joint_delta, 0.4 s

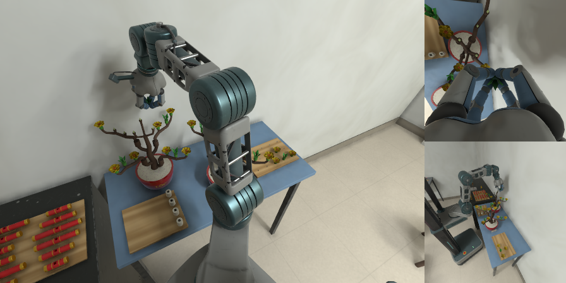R joints 54 -47 5 85 -2 66 62, 607 -180 377, 40 -3 -92, 36 -91 19, 8, tips 0 -13 157, 12 0 158, 0 14 157, -14 0 157. Torso joints 594. Base. Head -45 44. Camera -2 105 791, 51 -51 -69, -71 -71 0

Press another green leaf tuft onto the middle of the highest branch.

R379552612344508616669492t500508496i487500493m500488494r512500494 B500500500
